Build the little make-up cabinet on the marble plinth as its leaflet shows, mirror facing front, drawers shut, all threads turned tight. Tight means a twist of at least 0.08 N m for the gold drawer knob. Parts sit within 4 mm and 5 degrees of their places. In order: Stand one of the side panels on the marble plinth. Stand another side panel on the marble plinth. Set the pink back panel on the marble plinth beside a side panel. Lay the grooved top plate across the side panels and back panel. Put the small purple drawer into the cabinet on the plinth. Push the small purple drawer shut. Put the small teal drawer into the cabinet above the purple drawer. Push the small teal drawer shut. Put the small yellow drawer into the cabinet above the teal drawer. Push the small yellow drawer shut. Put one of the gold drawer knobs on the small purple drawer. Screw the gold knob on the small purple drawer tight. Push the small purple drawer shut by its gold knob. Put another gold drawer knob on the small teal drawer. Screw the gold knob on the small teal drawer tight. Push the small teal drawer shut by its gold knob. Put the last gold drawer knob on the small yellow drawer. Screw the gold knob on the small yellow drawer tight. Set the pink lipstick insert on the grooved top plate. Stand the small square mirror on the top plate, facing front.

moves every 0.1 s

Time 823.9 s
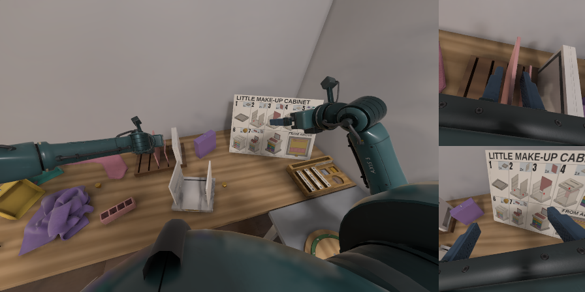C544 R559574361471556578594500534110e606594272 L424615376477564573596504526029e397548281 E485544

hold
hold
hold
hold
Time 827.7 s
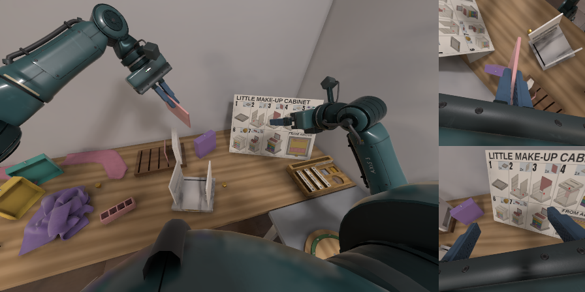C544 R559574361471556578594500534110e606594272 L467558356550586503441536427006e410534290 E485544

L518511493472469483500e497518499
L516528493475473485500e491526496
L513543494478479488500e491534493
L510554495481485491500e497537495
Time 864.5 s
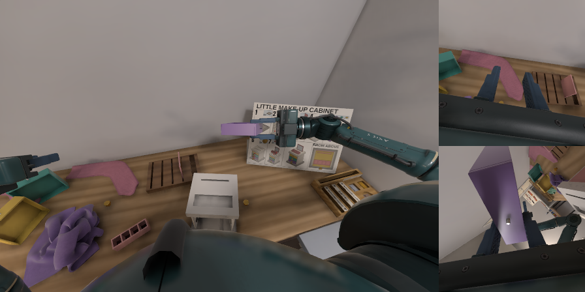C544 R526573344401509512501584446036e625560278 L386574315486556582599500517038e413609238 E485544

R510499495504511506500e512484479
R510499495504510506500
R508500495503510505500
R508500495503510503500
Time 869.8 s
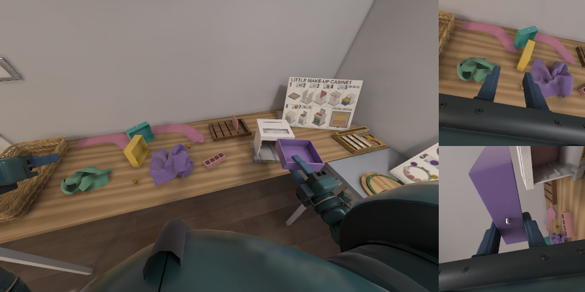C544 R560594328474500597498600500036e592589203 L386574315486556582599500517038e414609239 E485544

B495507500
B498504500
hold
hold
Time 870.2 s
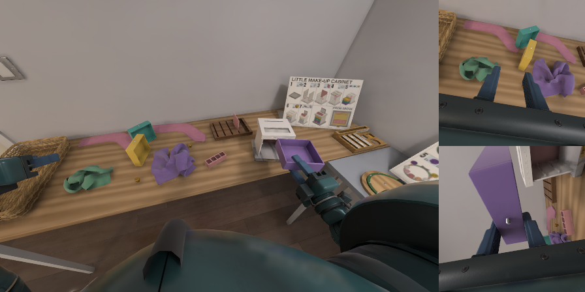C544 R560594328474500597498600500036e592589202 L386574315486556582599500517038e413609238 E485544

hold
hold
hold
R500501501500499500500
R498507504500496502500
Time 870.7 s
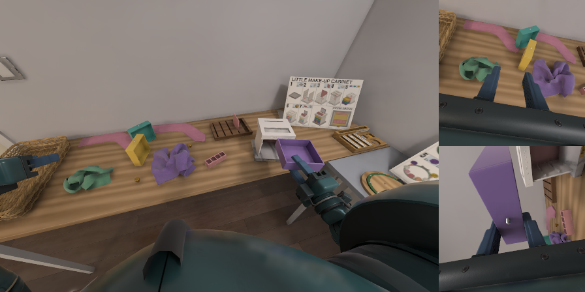C544 R560594329474500597498600499036e592589203 L386574315486556582599500517038e413609238 E485544

R496515508500492503500
R495524513500489504500
R495529515500489505500
R497528513501493504500
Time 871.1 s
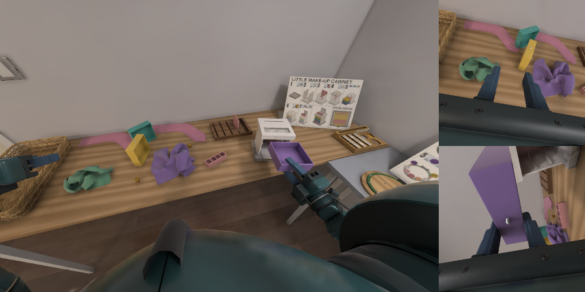C544 R558604333460498592492600499036e594594210 L386574315486556582599500517038e413609238 E485544

R499526509502498502500
R500526508502501501500
R500527509501504499500
R500528510500506498500
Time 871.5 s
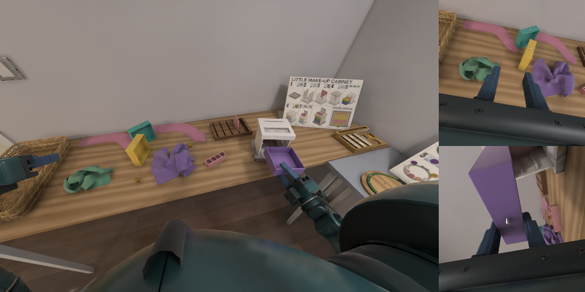C544 R557615337460495592490600501036e586602214 L386574315486556582599500517038e413609238 E485544

R500529509500507497500
R501532508500508496500
R502534508499508496500
R502532510499506496500
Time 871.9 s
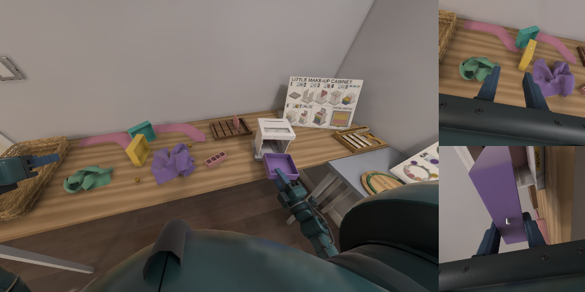C544 R557629341470497595495600501036e573608217 L386574315486556582599500517038e413609238 E485544

R502528513499505497500
R501518516499503498500
R501508517
R501502511
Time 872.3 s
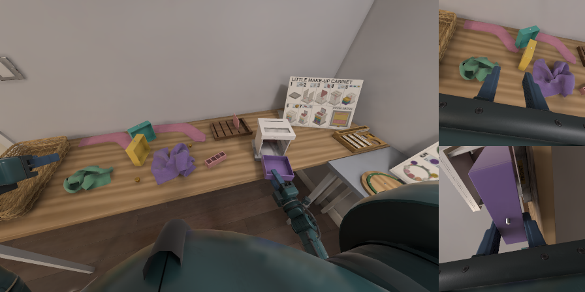C544 R557637348474499597498600500036e568612224 L386574315486556582599500517038e413609238 E485544

hold
hold
hold
R500500501
R500501503499497499500
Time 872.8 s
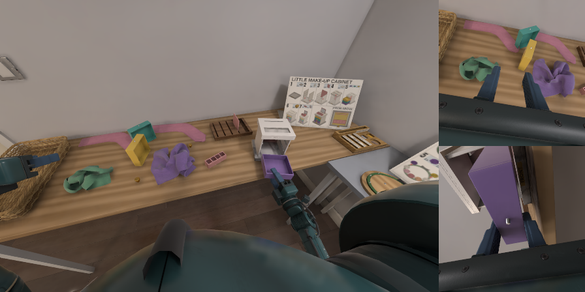C544 R558637349474500597498600500036e568612225 L386574315486556582599500517038e413609238 E485544

R500502505499495498500
R500502505499495498500
R499502505500496499500
R499501505
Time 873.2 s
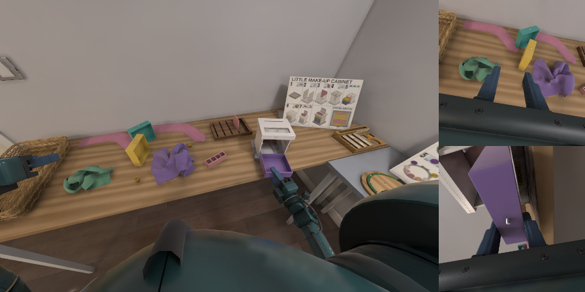C544 R557638351468501595501600499036e574612228 L386574315486556582599500517038e413609238 E485544

R500501506500500500500
R500500506
R500500506
R500501505
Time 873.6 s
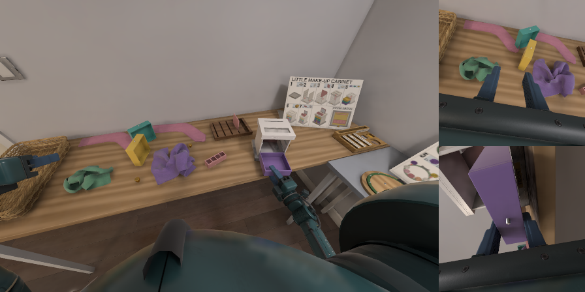C544 R557639353468502595501600498036e574613230 L386574315486556582599500517038e413609238 E485544

R502501504
R504500502
R503499501500501500500
R500500502500503500500
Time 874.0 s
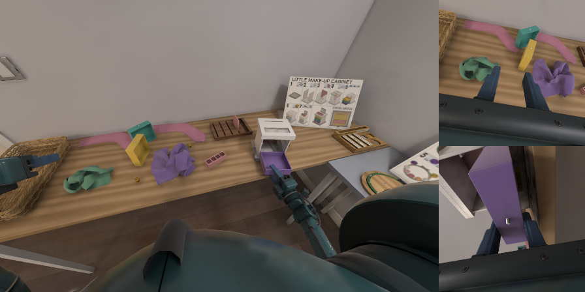C544 R558639354468502595501600498036e575613231 L386574315486556582599500517038e413609238 E485544

R498501503500504500500
R497500504500505500500
R498500504
R499500505
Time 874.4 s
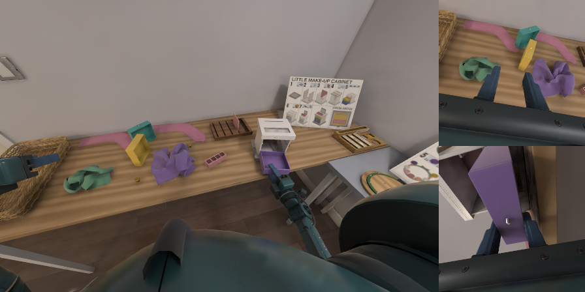C544 R557639356473502596500600498036e570614232 L386574315486556582599500517038e413609238 E485544

R500500506
R499500505
hold
hold
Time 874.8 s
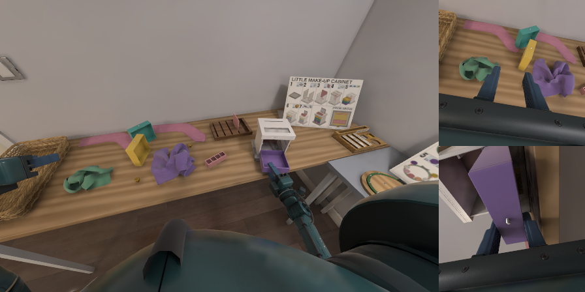C544 R557639358473502596501600498036e570614234 L386574315486556582599500517038e413609238 E485544

hold
R500500504
R500499510
R501500515
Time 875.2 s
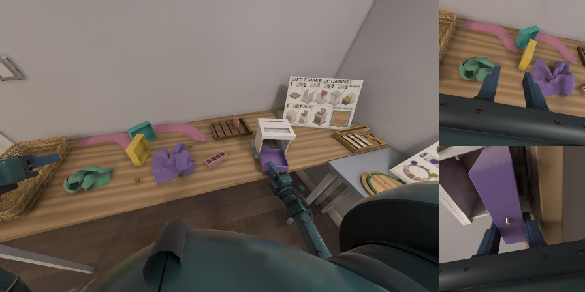C544 R557639360473502596500600498036e571615235 L386574315486556582599500517038e413609238 E485544

R501500518
R501500520
R501500520
R501500518
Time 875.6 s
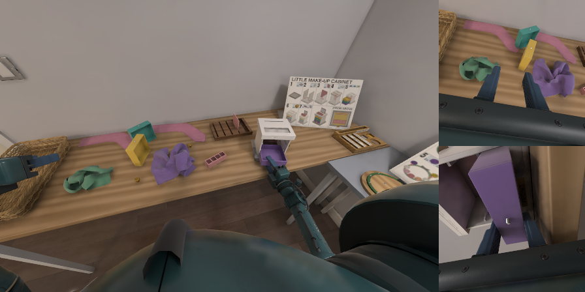C544 R557639369473502596501600498036e572616243 L386574315486556582599500517038e413609238 E485544

R501500514
R501500508
hold
hold
hold
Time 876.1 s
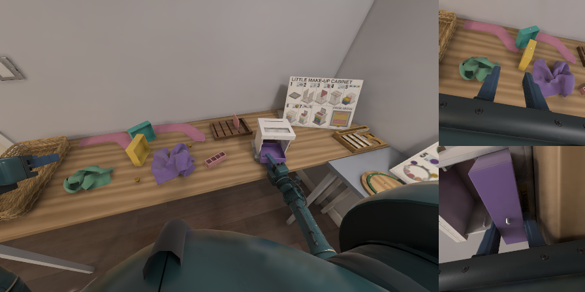C544 R558639372473502596501600498036e572616247 L386574315486556582599500517038e413609238 E485544

R500500500500500500510
R500500500500500500508
hold
hold
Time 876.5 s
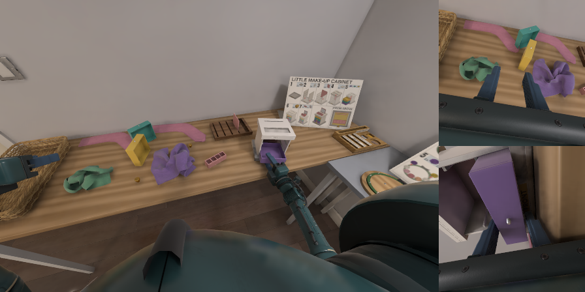C544 R558639372473502596501600498044e572616247 L386574315486556582599500517038e413609238 E485544

R499500497
R499500492
R499500486
R499500482
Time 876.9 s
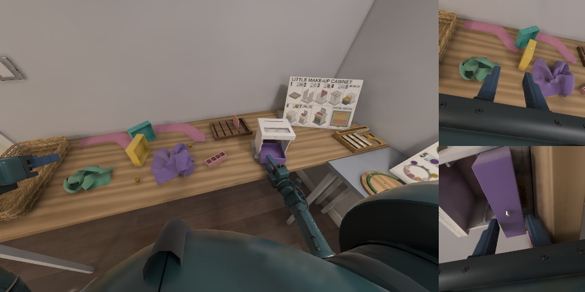C544 R557639368473502596501600498044e572616244 L386574315486556582599500517038e413609238 E485544

R499500482
R500500485
R502500490500500500491
R506499496
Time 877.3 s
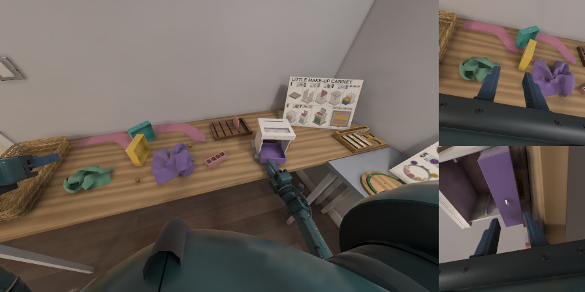C544 R558639362473502596501600498036e572615238 L386574315486556582599500517038e413609238 E485544

R510499499501500500481
R513500500
R513500500500500500484
R514499500
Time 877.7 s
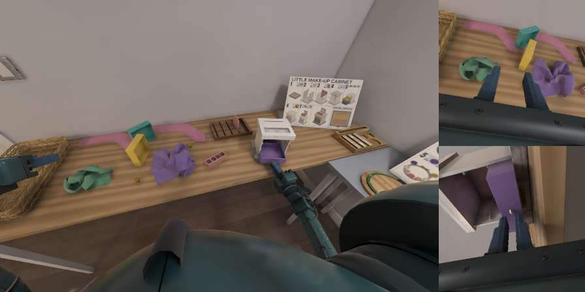C544 R563639362473502596501600499009e574614238 L386574315486556582599500517038e413609238 E485544

R513499500500500500488
R511500500
R508500505
R504500512
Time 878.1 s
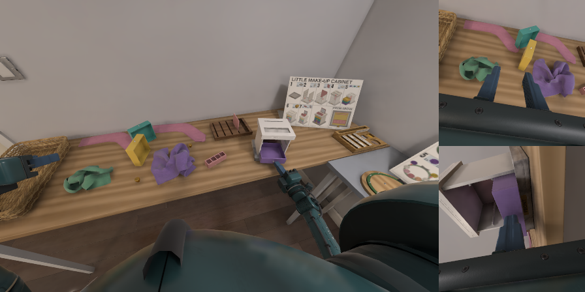C544 R567639363473502596501600499000e577614239 L386574315486556582599500517038e413609238 E485544

R501500518
R501500521
R501500521
R501500518
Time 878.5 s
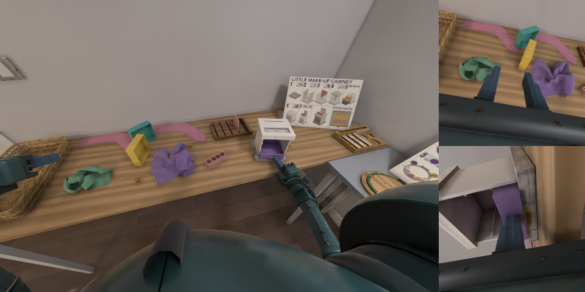C544 R568639372473501596501600499000e577614247 L386574315486556582599500517038e413609238 E485544

R501501513
R501500509
R500500505
hold
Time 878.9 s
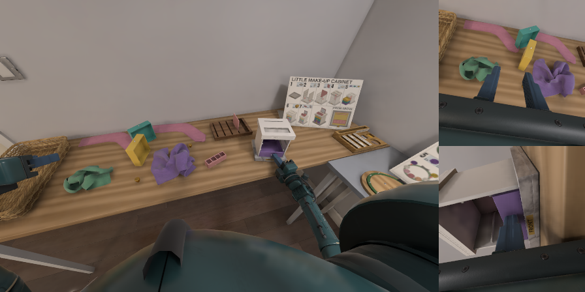C544 R568639375473502596501600499000e578614251 L386574315486556582599500517038e413609238 E485544

hold
hold
R499500491
R498500481499500500510
R492498471498500498507
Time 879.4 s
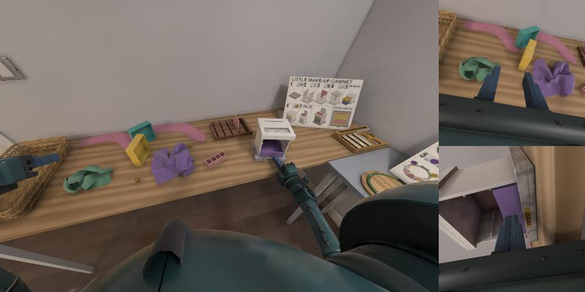C544 R567639370473503596501600498004e578614247 L386574315486556582599500517038e413609238 E485544

R483496468495499496515
R469493481490497492500
R457488497486497488520
R449486506484497486500e569464547
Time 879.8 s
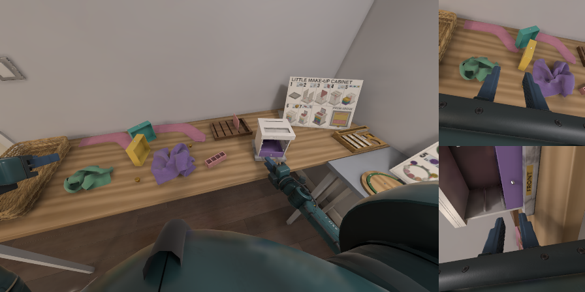C544 R553634364472521594515597483027e592608241 L386574315486556582599500517038e413609238 E485544

R447488505481497484513e554462569
R451491502480497483500e528470572
R456492501481497484508e505483563
R462492501484497487500e489493549
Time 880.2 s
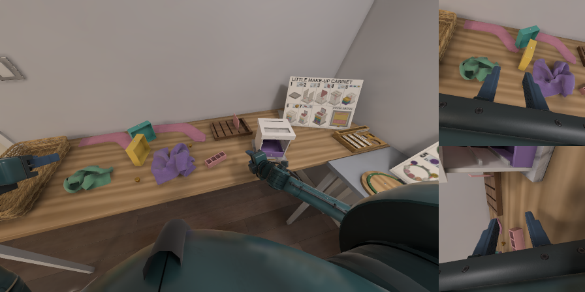C544 R533629365477550583537584460043e605596269 L386574315486556582598500517038e413609238 E485544

R467492501486497489509e481499540
R466492502487497489500e472503538
R461490503485497488505e460505542
R461488503485497488500
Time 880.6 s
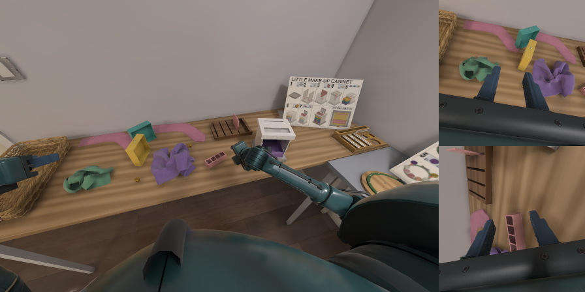C544 R517625366484570570553566446057e593597286 L386574315486556582598500517038e413609238 E485544

R466489501487497489503
R468490501487498489500
R463489503485498488503
R455486503483497486500
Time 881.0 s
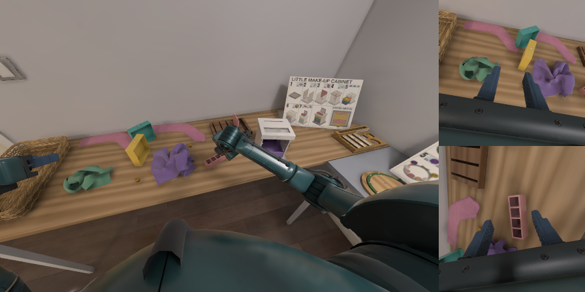C544 R502620367496584554565543437063e573595302 L386574315485556582598500517038e413609238 E485544

R450484502481497484500
R451483501481497484500
R454484501482496485500
R464487501486497488500
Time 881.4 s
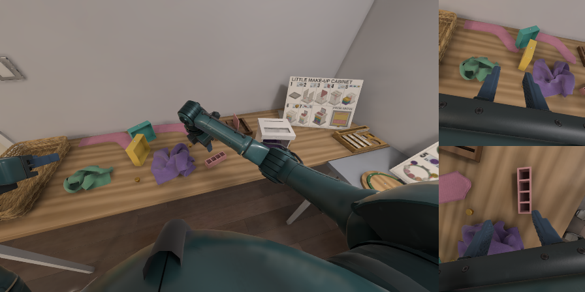C544 R482613367515594530574509434063e542581314 L386574315485556582598500517038e413609238 E485544

R475490501490498492500
R486495500494499496500
hold
hold
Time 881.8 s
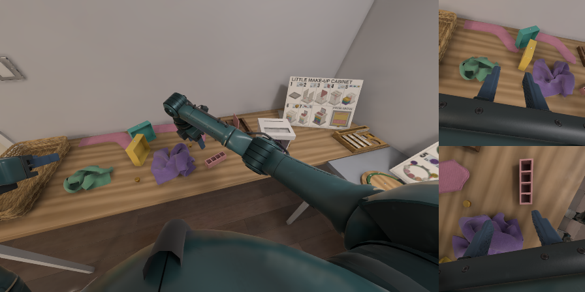C544 R477611367520595523575500434063e529572315 L386574315486556582598500517038e413609238 E485544

hold
hold
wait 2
B502502500
B505506500
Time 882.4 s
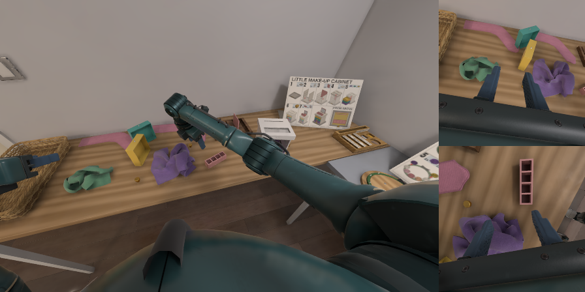C544 R477611367520595523575500434063e529573316 L386574315486556582599500517038e413609238 E485544

B509511500
B513515500
B516519500
B519523500
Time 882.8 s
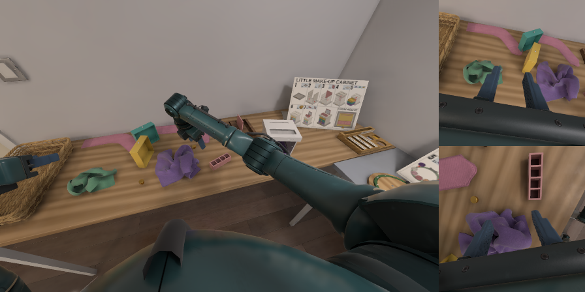C544 R477611367520595523575500434063e529573316 L386574315486556582598500517038e413609238 E485544

B522526500
B524529500
B526531500
B528534500
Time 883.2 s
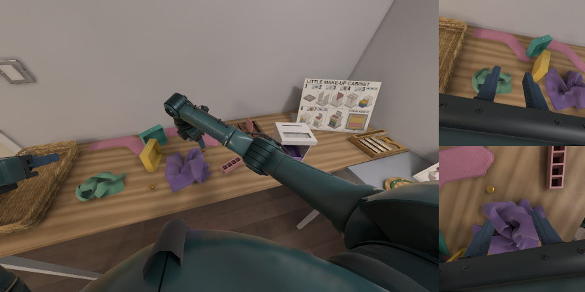C544 R477611367520595523575500434063e529573315 L386574315486556582599500517038e413609238 E485544

B530536500
B532538500
B532538500
B532538500
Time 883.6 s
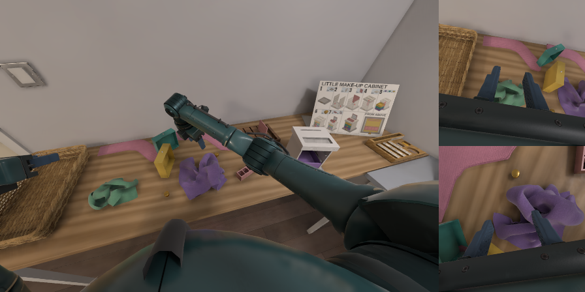C544 R477611367520595523575500434063e530573315 L386574315486556582599500517038e413609238 E485544

B532538500
B532539500
B532538500
B530536500
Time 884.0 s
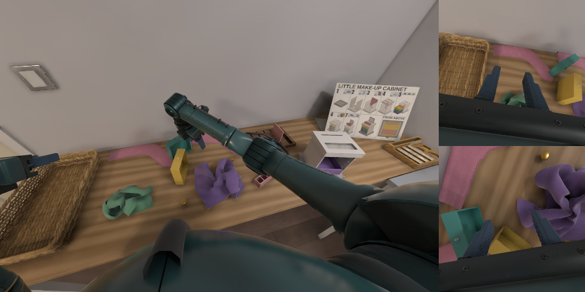C544 R477611367520595523575500434063e530573315 L386574315486556582599500517038e413609238 E485544

B528534500
B526531500
B524529500
B522526500
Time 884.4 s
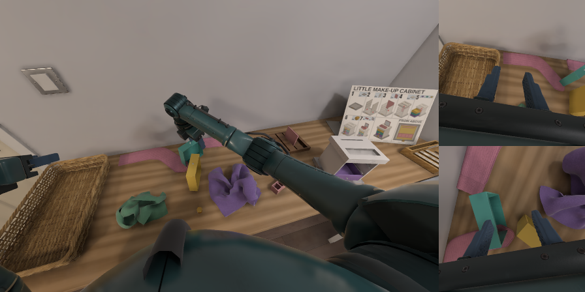C544 R477611367520595523575500434063e530573315 L386574315486556582599500517038e413609238 E485544

B519522500
B516519500
B512515500
B509511500
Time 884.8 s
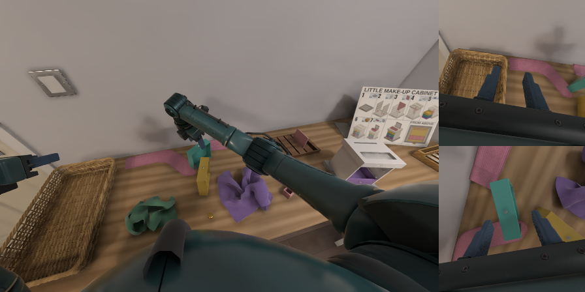C544 R477611367520595523575500434063e530573315 L386574315486556582599500517038e413609238 E485544

B506506500
hold
hold
hold
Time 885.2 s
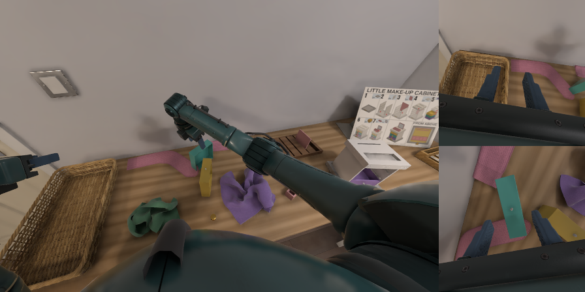C544 R477611367520595523575500434063e529573315 L386574315486556582599500517038e413609238 E485544

hold
hold
R502509502
R503518504501499500500
